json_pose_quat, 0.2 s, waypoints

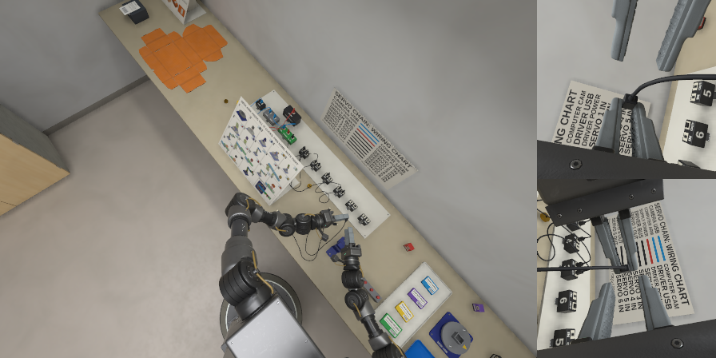R 567 134 1039, 66 74 -13, 14 5 99, 28. L 602 190 1030, 88 -47 -10, -14 -5 -99, 12. Base. Camera 105 263 2284, 25 22 -94, 78 -62 6
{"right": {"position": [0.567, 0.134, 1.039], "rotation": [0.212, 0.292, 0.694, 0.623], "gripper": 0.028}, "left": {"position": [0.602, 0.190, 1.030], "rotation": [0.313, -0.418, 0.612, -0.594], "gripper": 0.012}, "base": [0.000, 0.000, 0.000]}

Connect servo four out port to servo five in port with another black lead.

{"right": {"position": [0.570, 0.139, 1.037]}, "left": {"gripper": 0.000}}
